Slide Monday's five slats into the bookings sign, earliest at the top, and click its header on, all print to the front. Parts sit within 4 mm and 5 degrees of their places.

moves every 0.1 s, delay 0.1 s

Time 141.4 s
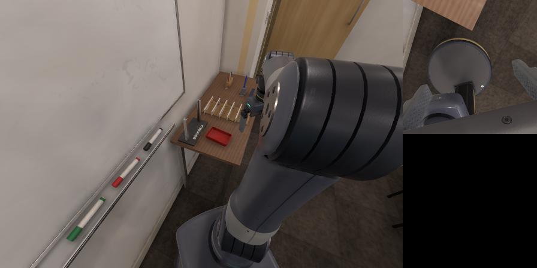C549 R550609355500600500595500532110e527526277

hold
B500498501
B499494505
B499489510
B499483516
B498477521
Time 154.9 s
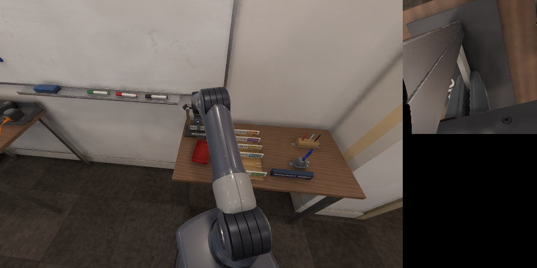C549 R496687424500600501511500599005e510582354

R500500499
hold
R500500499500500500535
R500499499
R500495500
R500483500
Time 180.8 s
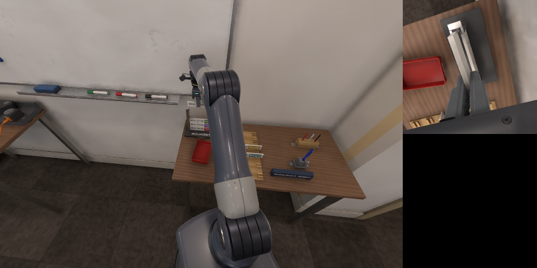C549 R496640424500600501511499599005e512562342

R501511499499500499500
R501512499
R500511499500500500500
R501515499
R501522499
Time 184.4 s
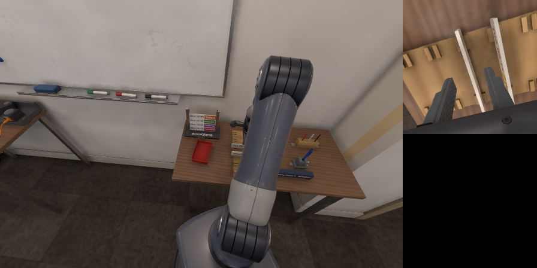C549 R557676376500600500512500599040e543549329

R500504500
hold
hold
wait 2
R499500499
hold
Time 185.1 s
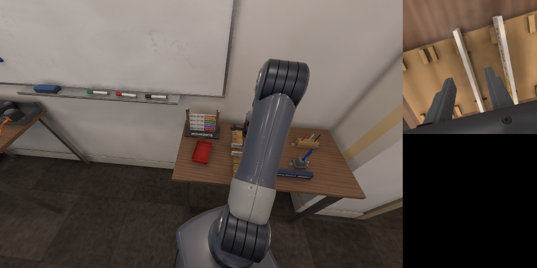C549 R557678376500600501512499599040e543549330

hold
hold
R500511500500500500481
R501522500
R501524500
R500520499
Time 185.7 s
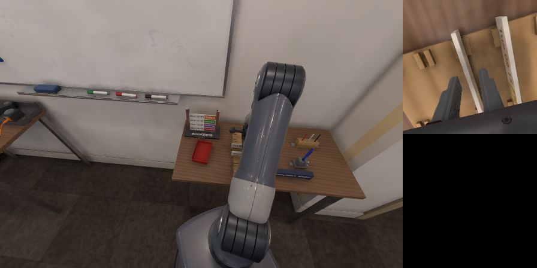C549 R557685376500600500512500599022e544552333

R500511499
hold
hold
hold
R499500499500500500479
hold
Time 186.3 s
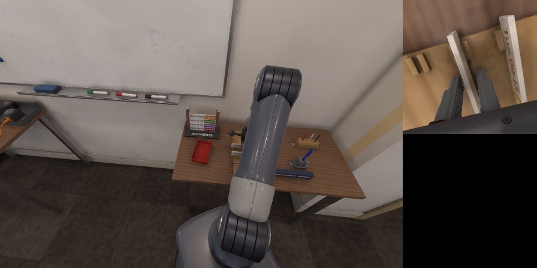C549 R557689376500600500512500599021e545556336

R500499500
hold
hold
hold
R500494500
R500484500
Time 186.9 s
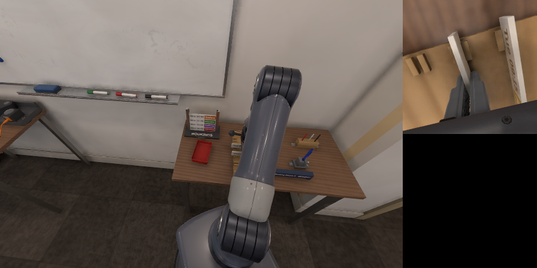C549 R557689376500600500512500599005e545556336

R494474504
R484467511
R475466519
R469468524
R466472526
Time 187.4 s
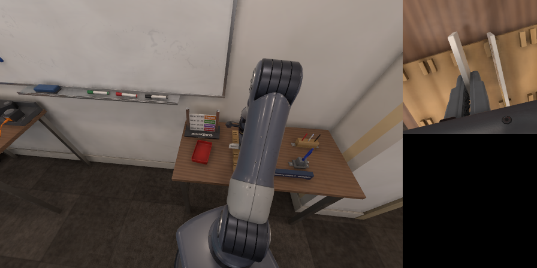C549 R550675381500600501512499599005e539549331

R464472528
R465474527
R465473528
R465473528
R465474527
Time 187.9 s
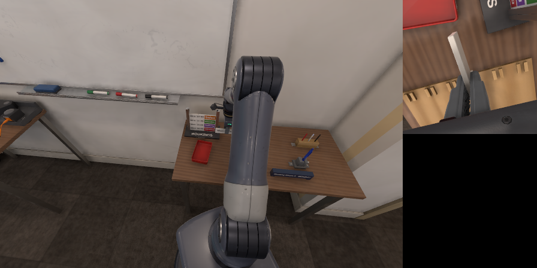C549 R531660396500600500511500599005e528547330

R465474526
R465474527
R466474527
R464473528
R465476527
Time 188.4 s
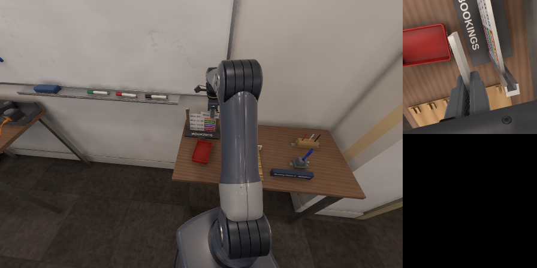C549 R512646411500600500511500599005e519551335

R467482525
R474491520
R484502513
R492506506
R498503501
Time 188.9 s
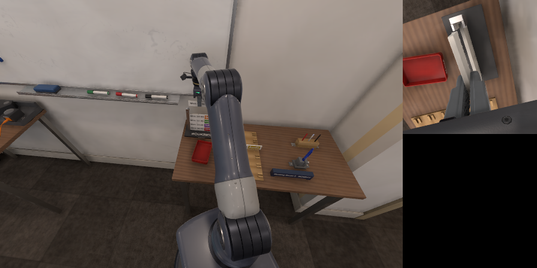C549 R497639423500600500511500599005e512561342

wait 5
R501499499
hold
hold
R500506499
R500512499
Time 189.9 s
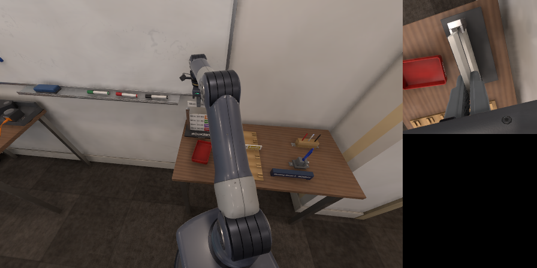C549 R496640424499600500511500599005e512562343

R500513499
R500511499
R500515499
R501519499
R501518499
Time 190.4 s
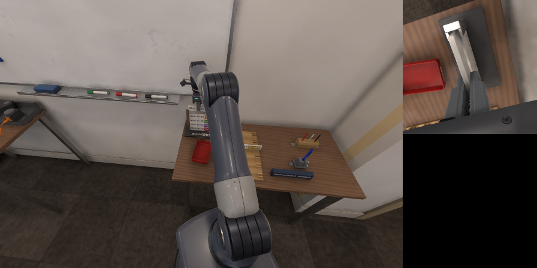C549 R496648424499600500511500599005e512564344

R501514499
R500508499
hold
hold
R501499499500500500540
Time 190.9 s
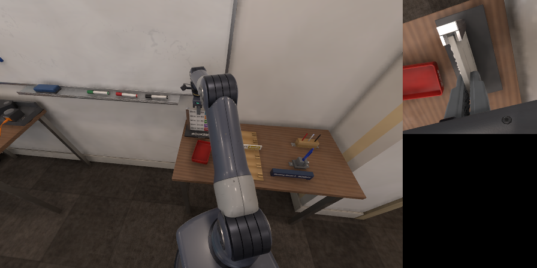C549 R496654424499600500511500599005e511566345

R501496499500500500540
R501484499500500500540
R502472499500500500540
R506465496
R512466492
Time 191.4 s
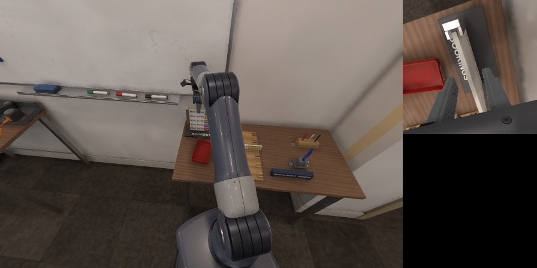C549 R497646423500600500511500599040e512564344

R523476483
R533489475
R540501471
R542510470
R544515469
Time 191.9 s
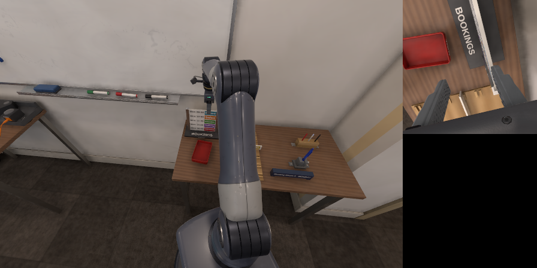C549 R515640411499600500512500599057e521549332

R543516468
R543517468
R543517468
R542517470
R543517469
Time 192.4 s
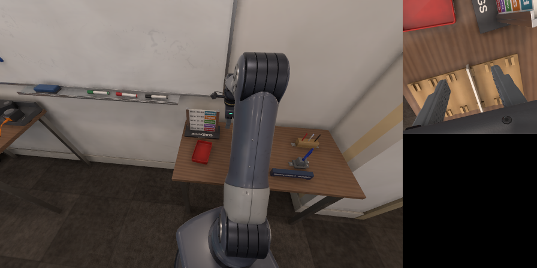C549 R535648395499600500512500599057e529544325

R543517469
R542516469
R543517469
R543517469
R543517469
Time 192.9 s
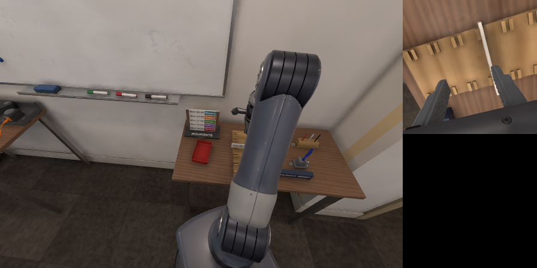C549 R559658379499600501512500599057e539541320

R543517469
R541517470
R541517470
R543517468
R542516470
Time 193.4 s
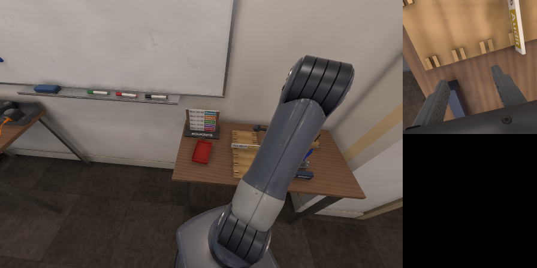C549 R582668362499600500512500599057e552543317

R541517470500501499500
R539517471
R531516477
R521514486
R510509493
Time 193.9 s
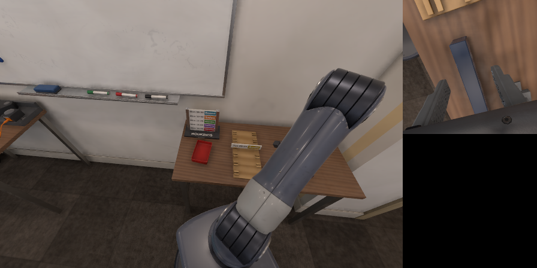C549 R601677348500600501512499599057e567548314

R503503497
hold
hold
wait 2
R499499501
R498499501
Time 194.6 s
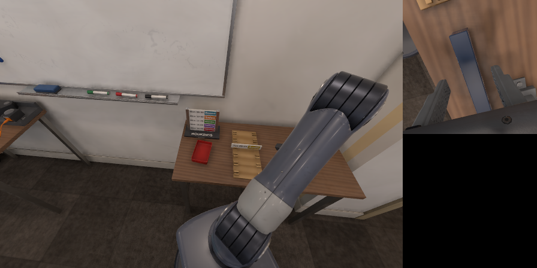C549 R603679346500600500513500599057e569549314

hold
R499500500
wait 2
R512509499500500500482
R524518498499500501500
R525521497
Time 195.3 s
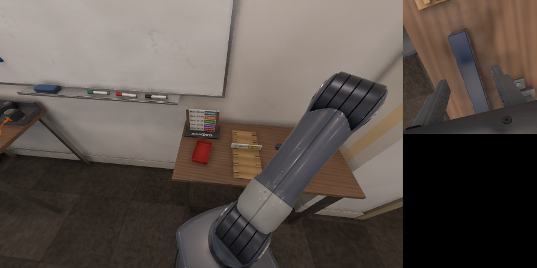C549 R605680347500600500512500599057e571551314

R519518498
R510511499
hold
hold
R499499499
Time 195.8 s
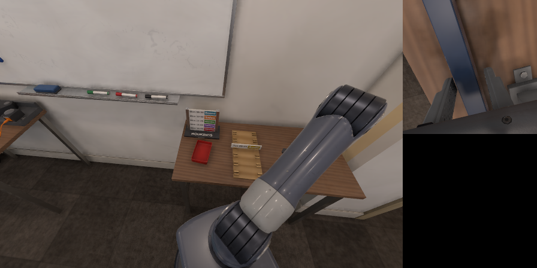C549 R613688346499600499513501599039e578558316

hold
hold
R499500500500500499461
hold
hold
hold
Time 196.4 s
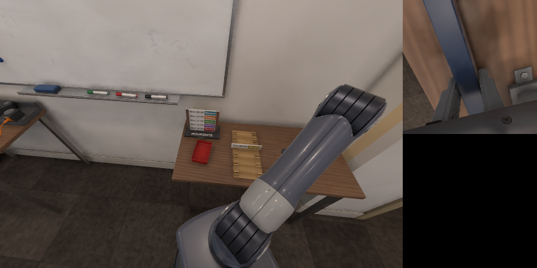C549 R613688346500600499512501599024e578558316

hold
hold
R500493500
R499483500
R492475505
R481471513
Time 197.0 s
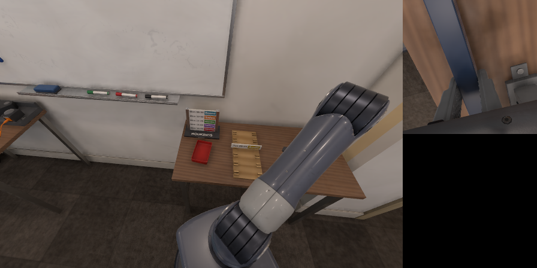C549 R613683346500600500513500599023e577556315

R470473520501500500500
R461476525
R458480527501499500500
R457482528501499500500
R457483529502500500500
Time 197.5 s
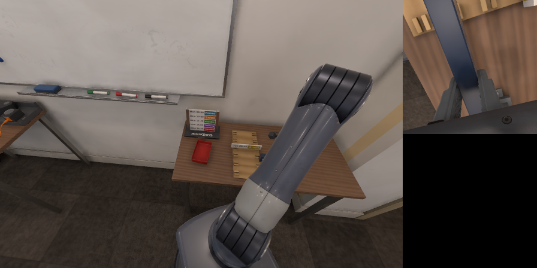C549 R594670359501600501512499599023e562547316

R456483529
R456482529
R458483528501500500500
R457483528502500500500
R458482528
